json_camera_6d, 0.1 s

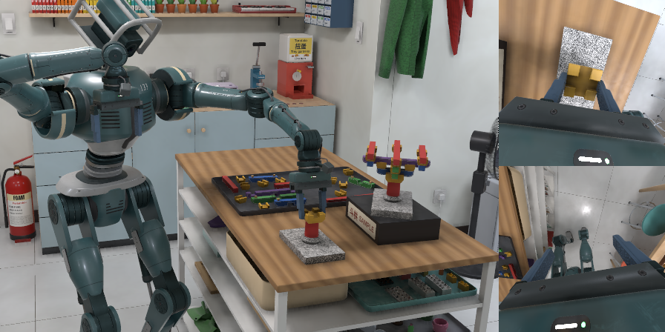R -343 -83 1643, -2 96 29, -76 18 -62, 110. L 178 136 1782, 6 100 5, -95 7 -30, 54. Base. Camera 1551, 2 -96 -29
{"right": {"position": [-0.343, -0.083, 1.643], "rotation": [0.648, 0.234, -0.725, -0.762, 0.175, -0.624], "gripper": 0.110}, "left": {"position": [0.178, 0.136, 1.782], "rotation": [0.307, 0.024, -0.952, -0.950, 0.073, -0.304], "gripper": 0.054}, "base": [0.000, 0.000, 0.000]}

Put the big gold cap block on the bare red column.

{"right": {"position": [-0.343, -0.083, 1.643], "rotation": [0.648, 0.234, -0.725, -0.762, 0.175, -0.624], "gripper": 0.110}, "left": {"position": [0.178, 0.136, 1.782], "rotation": [0.299, 0.024, -0.954, -0.952, 0.071, -0.296], "gripper": 0.064}, "base": [0.000, 0.000, 0.000]}
